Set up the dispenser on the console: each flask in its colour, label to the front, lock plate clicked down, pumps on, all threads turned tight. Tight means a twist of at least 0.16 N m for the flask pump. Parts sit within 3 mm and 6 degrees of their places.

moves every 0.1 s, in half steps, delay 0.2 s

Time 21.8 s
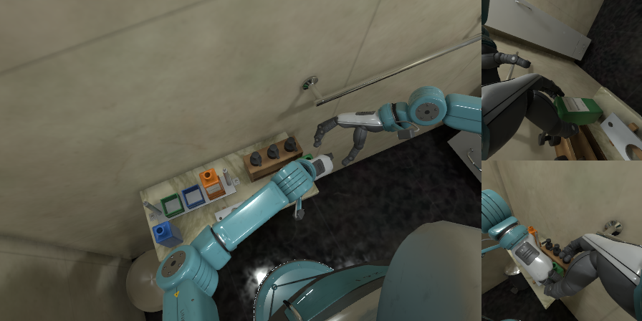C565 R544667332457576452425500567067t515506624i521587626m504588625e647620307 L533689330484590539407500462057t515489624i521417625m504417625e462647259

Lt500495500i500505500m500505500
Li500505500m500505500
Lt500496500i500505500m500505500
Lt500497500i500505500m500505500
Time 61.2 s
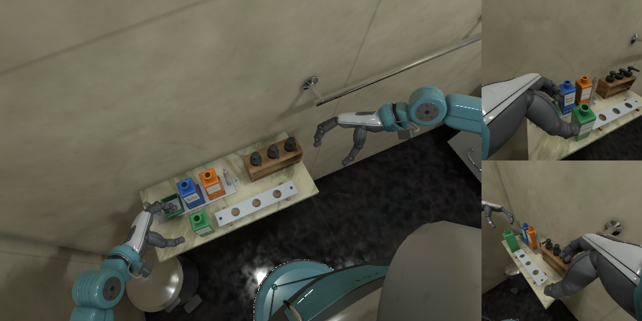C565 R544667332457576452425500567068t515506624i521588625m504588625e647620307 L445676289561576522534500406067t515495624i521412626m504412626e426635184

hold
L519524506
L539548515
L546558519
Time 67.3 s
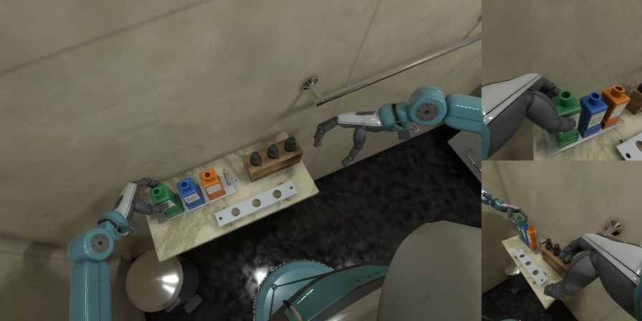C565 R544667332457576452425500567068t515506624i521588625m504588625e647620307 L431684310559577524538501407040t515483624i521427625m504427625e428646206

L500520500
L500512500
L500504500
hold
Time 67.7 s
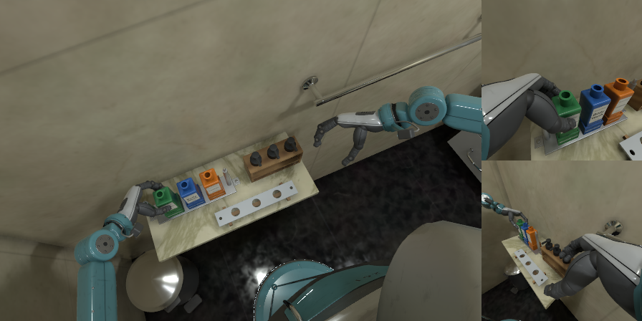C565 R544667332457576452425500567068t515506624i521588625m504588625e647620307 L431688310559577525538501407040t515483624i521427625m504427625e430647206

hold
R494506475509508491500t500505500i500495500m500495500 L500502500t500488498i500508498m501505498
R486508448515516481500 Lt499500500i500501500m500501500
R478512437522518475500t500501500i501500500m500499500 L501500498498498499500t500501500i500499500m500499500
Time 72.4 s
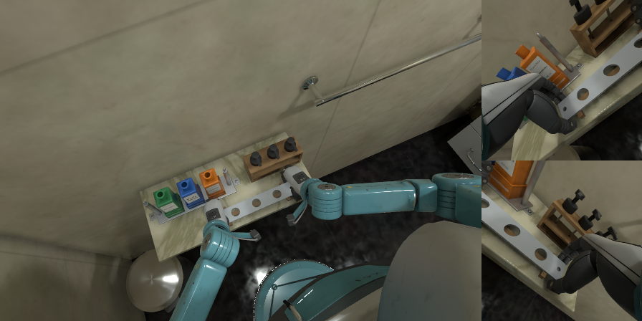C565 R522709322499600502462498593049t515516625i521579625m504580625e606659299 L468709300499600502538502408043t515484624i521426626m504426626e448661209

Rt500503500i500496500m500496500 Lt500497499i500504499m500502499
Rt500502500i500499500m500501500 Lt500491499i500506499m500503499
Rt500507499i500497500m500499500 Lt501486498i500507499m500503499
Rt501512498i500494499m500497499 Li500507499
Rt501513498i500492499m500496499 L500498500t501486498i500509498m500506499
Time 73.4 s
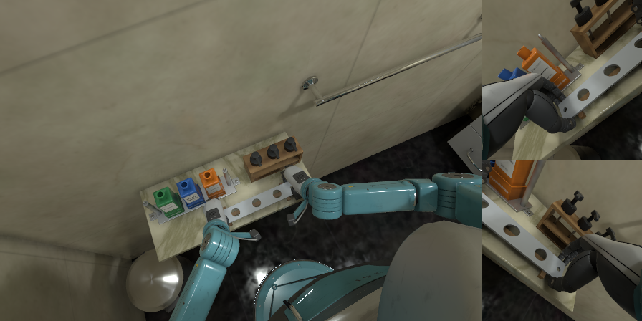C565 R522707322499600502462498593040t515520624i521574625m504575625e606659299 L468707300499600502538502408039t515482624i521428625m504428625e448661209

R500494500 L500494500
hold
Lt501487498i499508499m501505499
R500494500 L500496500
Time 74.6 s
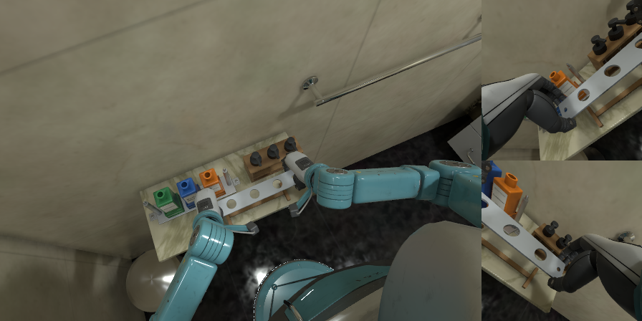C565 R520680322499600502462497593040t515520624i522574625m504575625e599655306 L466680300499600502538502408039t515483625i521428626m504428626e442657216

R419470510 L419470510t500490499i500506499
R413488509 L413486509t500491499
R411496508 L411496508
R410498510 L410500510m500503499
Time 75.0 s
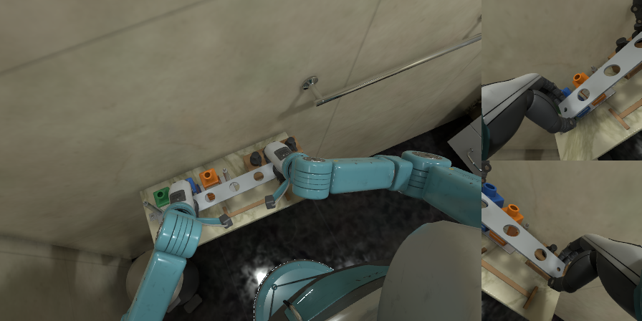C565 R504673324499600502462498593040t515520624i522574625m504575625e582652309 L450673302499600502538502407040t515483625i521428626m504428626e434650215

R410500510 L410500510
R410502510e426470493 L412500511
R422500509e437460505 L422500509
R436500506e450454513 L435500508
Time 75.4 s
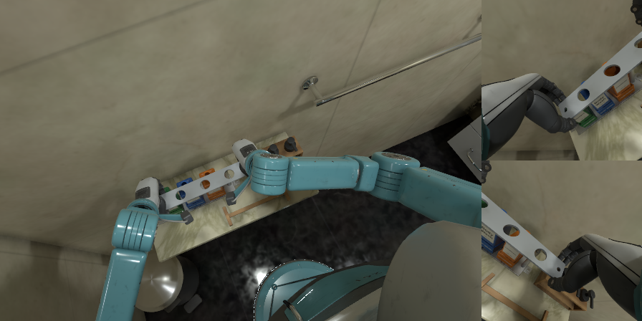C565 R485673326500600502462498593040t515520624i522574625m504575625e564647307 L431673304499600502538502408040t515483625i521428626m504428626e428645212

R456504505e468466512 L456504505
R477510503e486480507 L477510503
R491514500e498492505 L491514500
R497512501e502494505 L497512501
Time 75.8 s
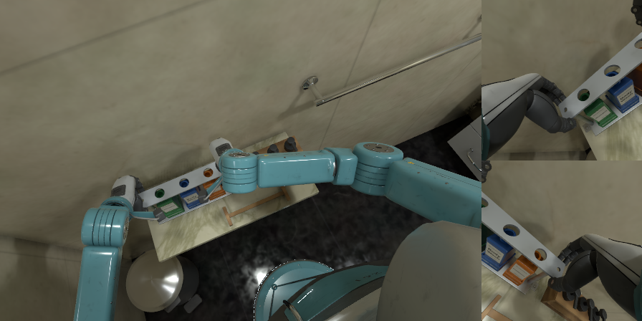C565 R474674328500600502462498593040t515520624i522574625m504575625e557639309 L421674306500600502538502407040t515483625i521428626m504428626e426642211

L500510500
R500502500
hold
hold
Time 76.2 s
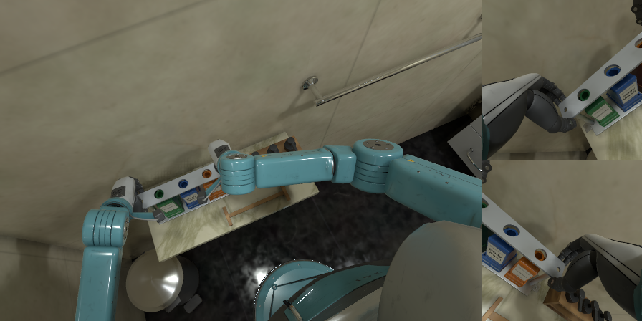C565 R474676328499600502462498593040t515520624i522574625m504575625e557639310 L421676306499600502538502408040t515483625i521428626m504428626e426643211

hold
hold
Lt501490499
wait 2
R499502502498500499500
Re500492509 L501502503498502499500
R500504500 L500506504
R500506500e502490510 L499508502
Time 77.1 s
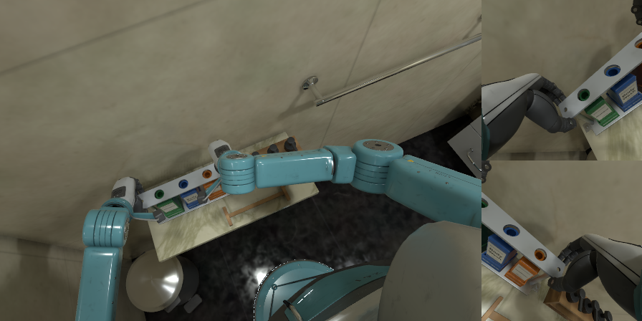C565 R474676328499600501462498593040t515520624i522574625m504575625e557638311 L421676306499600502538502407040t515483625i521428626m504428626e426643211

R500508500e502488510 L500506500
R500506500e500490509 L501506498
Re500496504
R500502500
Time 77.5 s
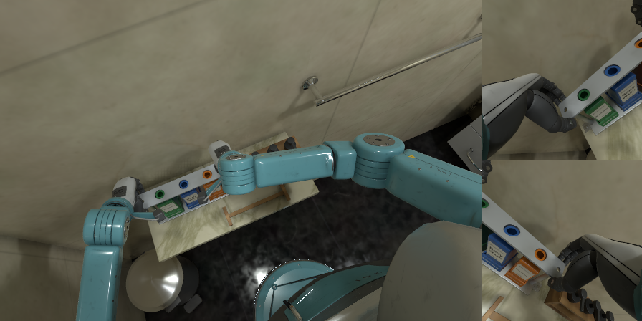C565 R474678328499600501462498593040t515520624i522574625m504575625e557636313 L421678306500600501537501407040t515483625i521428626m504428626e427643211

Lt501491499i500505499
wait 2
R500504500 L500504500
R500508500e500492504 L500508500i499506499
R500512500e501488507 L500512500
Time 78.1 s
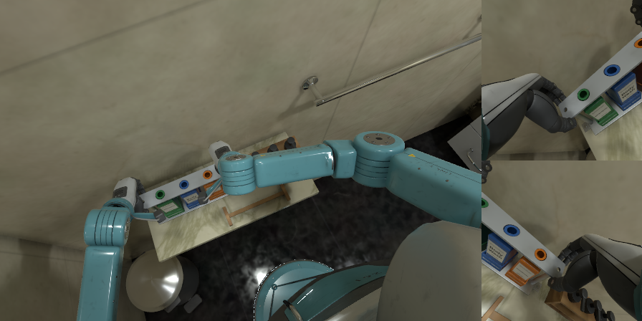C565 R474679328499600501462499593040t515520624i522574625m504575625e557636313 L421678306500600501537501407040t516483625i521428626m504428626e427643211

R500510500e501490507 L500512500
R500510500e499494506 L500512500
R500508500t502514497i499491498e499494506 L500508500
R500504500e500494504 L500504500
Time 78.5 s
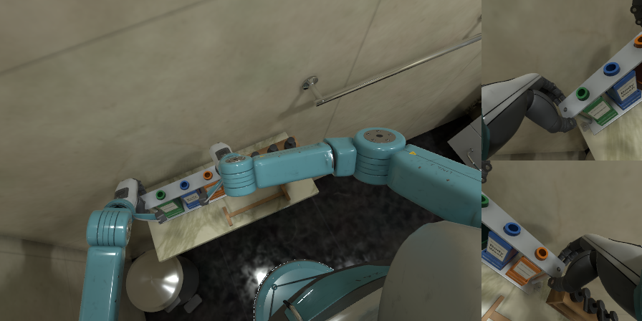C565 R474681328499600501462498593040t515520624i522574625m504575625e557634314 L421680306500600501537501407040t516483625i521428626m504428626e427644211

Lt500490498i500506499
hold
hold
Rt501507499i500496500m500498500 L500500500500498500500t500495500i500503500m500502500
Rt500501500i500500501m500499500 Lt500500501i499500500m500501500
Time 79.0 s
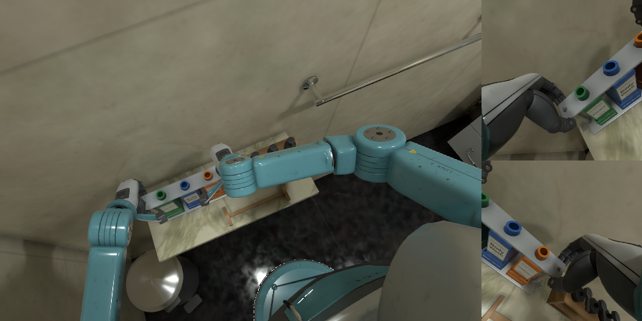C565 R474681328499600501462498593040t516520624i521574625m504574625e557633315 L421681306500600501537501407040t515483624i521428626m504428626e427644211

R500500500500498500500t500499500i500501500m500501500 L500500500500498500500t500501500i500499500m500499500
Rt500498500i500501500m500502500 Lt500501500i500498500m500498500
Rt500498500i500502499m500503500 Lt500502500i500498500m500497500
R500500500t500497500i500503500m500503500 L500498500t501503500i500497500m500497500
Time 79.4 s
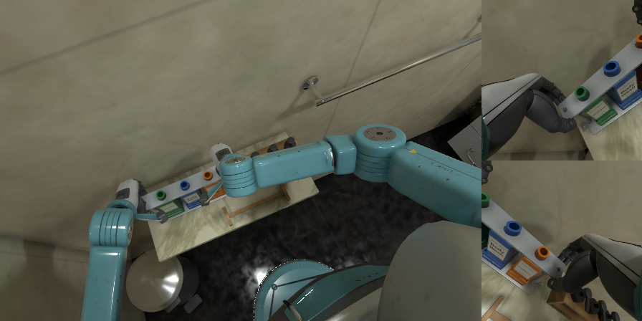C565 R474681328499600501461498592044t516517624i521576625m504577626e557633315 L421681306500600501538501408044t515485625i521426626m504426626e428645211

R500494500500502500500 L501492498502500501500t501504500i500496500m500496500
R500486500t500498500 L501486498t500501500i500496500m500496500
R496480498 L503482499t499499500
R495482498e495484506 L504482502
Re495484506 L504490502i501499500
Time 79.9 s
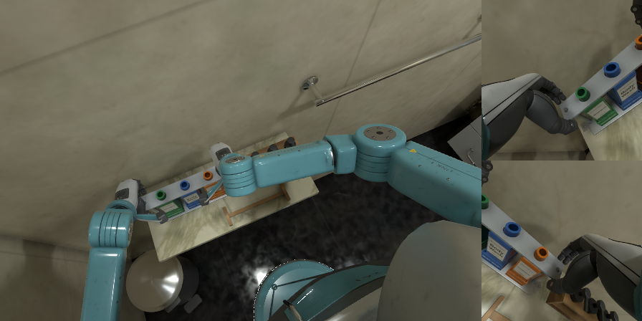C565 R474679328499600502462498593049t515515624i521578625m504579626e557633315 L421679306499600502538502408051t516487625i520422626m504421626e427644210

R498496499
Lt500499500
L500500500m500500499
Rt500503500i500497500m500497500 Lt500497499i500503499m500504499
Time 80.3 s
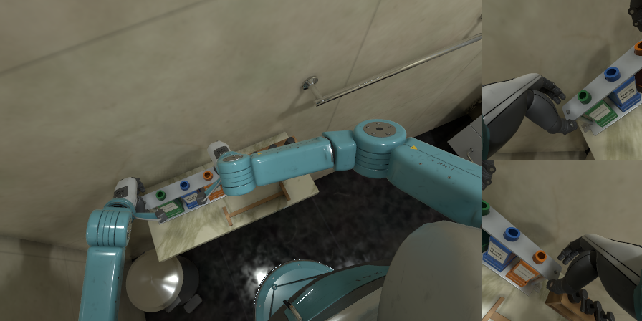C565 R473677327499600501462498592049t515515624i521578625m504579626e556631316 L421677306499600502538502408050t515486625i521421626m504421626e427644211

Rt500509500i500491500m500491500 Lt500492500i500509500m500510500
Rt500512500i500488500m500487500 Lt500488500i500513500m500512500
Rt500504499i500497499m500498499 Lt500489500m500510500
Rt501518496i500489497m500494498 Lt501490498i499507498m500504499
Rt500502500i500497500m500497500 Lt500500499i500502500m500502500
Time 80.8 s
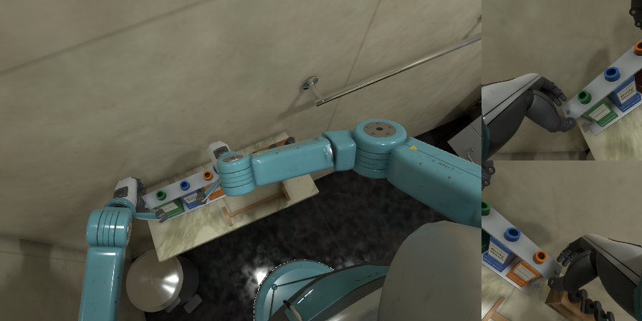C565 R473677327499600501462498592030t516524624i521568625m504569625e556631316 L421677306499600502538502408028t515475625i521433626m504432625e427644211

Rt499501501i500498501 Lt500498499i500503499
Rt500501500i500499500m500499500 Lt501485496i500511497m500506498
Rt502520493i499487496m500493497 Lt500501501i500500501m500501500
Rt500504499i500497499m500498499 Lt500499500i500500501m500502499
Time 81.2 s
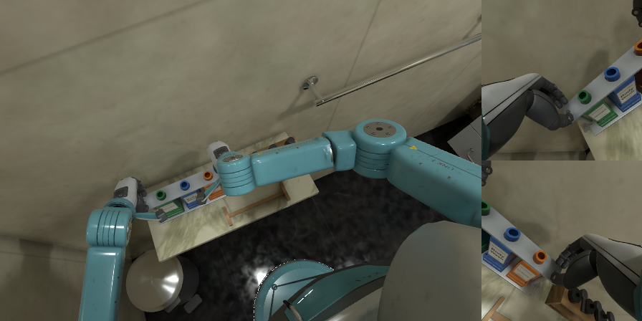C565 R473677327499600501462498592022t515529624i521565625m504566625e556631316 L421677306499600502538502408017t516469623i521438624m504435625e427644211

Rt500509498i500494499m500496499 Lt499507502i500494502m500498501
R500504500t499488504i501508503m500503502 L500504500i500497500
R500508500t499490503e500494504 L500508500
R500512500e499490506 L500512500
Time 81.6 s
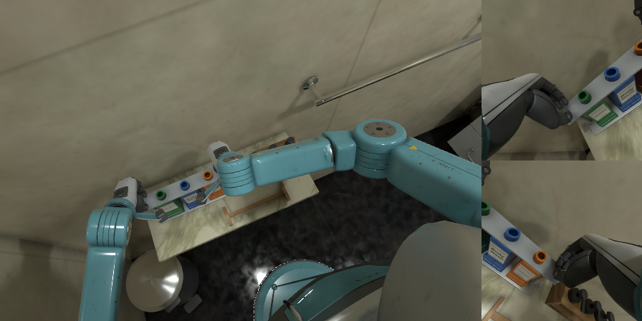C565 R473678327499600502462498592007t516539622i521559624m504562624e556631316 L421677306499600502538502408019t515470624i521436625m504436625e427644211

R500514500e500492504 L500514500
R503518499t500494501 L500518500
R502520501t500493501i500503500 L500520500498502499500t500501501
R500522500t500492502
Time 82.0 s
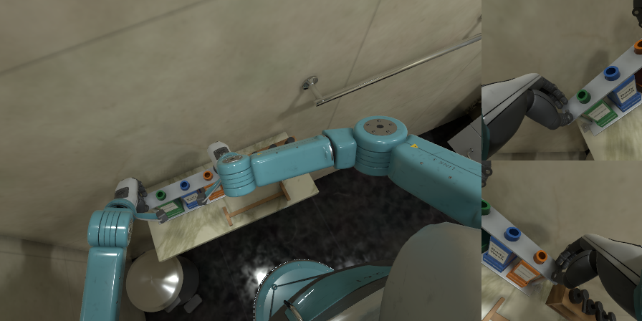C565 R473678327499600502462498592016t515533623i521564625m504565625e556629317 L421678306499600503538503408020t515471624i521435625m504435625e427644211

R500518500t500491502 L500516500t501502501
R502506501t500490502 L498506499t501502501
R502496501m500501500 L498494499t501503501
R501494498t499489502 L500492500
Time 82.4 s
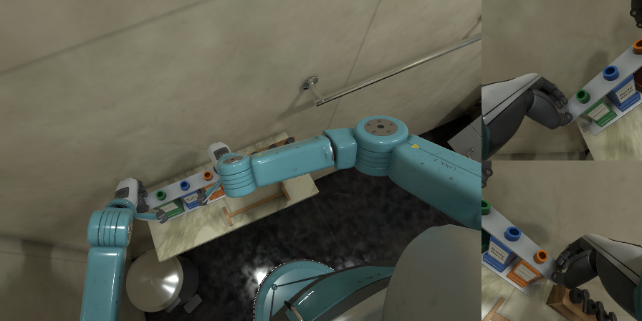C565 R473678327499600501462498592018t516532623i521565625m504565625e556629317 L421678306500600502538502407020t515470624i521435625m504435625e427644211

R501494498i500499500
Rt500502500 Lt500499500
Rt500506499 L500500500
hold
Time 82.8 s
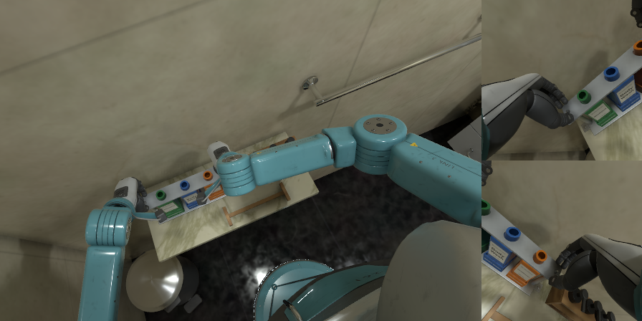C565 R473677327499600501462498592029t515522625i521566625m504565625e556628317 L421677306499600502538502407022t515473625i521435625m504435625e427644211

hold
hold
hold
R518478499498496504500t500494500i500507500m500506500 L514476504500504500500t500505499i500495500m500494500
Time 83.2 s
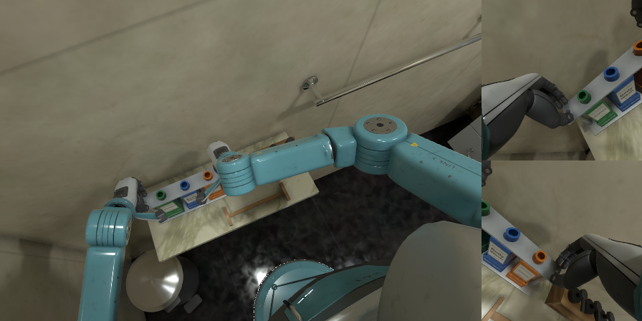C565 R473677327499600501462498592023t515528624i521565625m504566625e556628317 L421677306499600502538502407021t516471625i521435625m504435625e427644211

R539460500494492508500t500488500i500512500m500512500 L531452509500508500500t500511499i500489500m500489500
R569466502492486514500t500484500i500517500m500516500 L560450518499516502500t500510500m500490500
R592484504488482517500t500483500i500516500m500517500e625508545 L583464524497522501500
R604492503487480518500i500511500e646506536 L593470528498526499500
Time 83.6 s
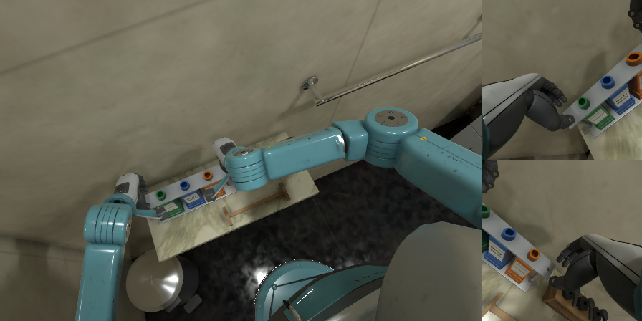C565 R483671327492600497455499589049t515515624i521579625m504579625e567629323 L430669308499600502530502405040t515481624i521425625m504425625e426643215

R607494500485480519500e652502522 L594472529500526500500t500501500m500499500
R607494500485480519500 L595480532500526500500
R607494502484478517500 L596490536498528499500
R604496503484478517500 L594500540498528499500
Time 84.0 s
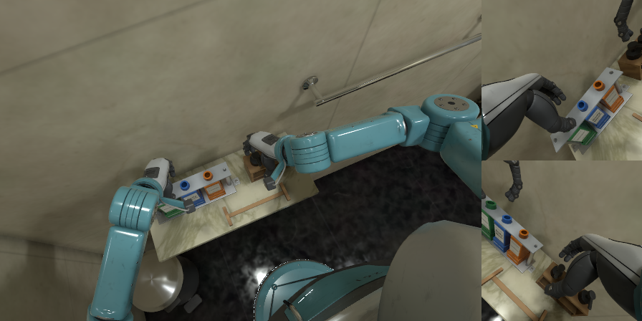C565 R506669327479597485442500582067t515506624i521587625m504588625e599629328 L451664315499600501511501401043t515482624i521424625m504424625e430644225

R604496503483480519500 L591508541501526498500
R604496503482480516500 L591516543501526498500
R604494503482478516500 L590520544500528500500
R601494504482478516500 L585526545500526500500
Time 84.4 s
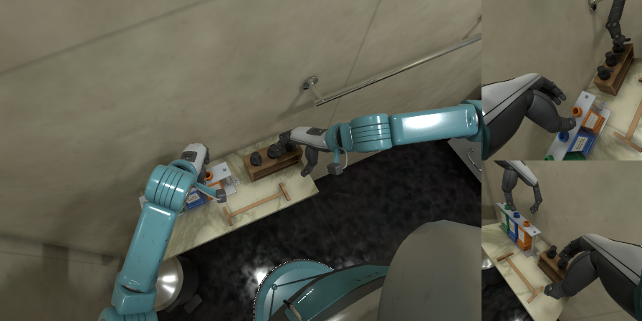C565 R525668326472592472432501573067t515506624i521587625m504588625e629622321 L468666322500600501493501400043t515482624i521424625m504424625e438646238

R601496504482480516500 L582530543500524500500
R597496504483482514500 L578532541500524500500
R592494506483482514500 L573532541500522500500
R578496502484484512500 L563530537500520500500
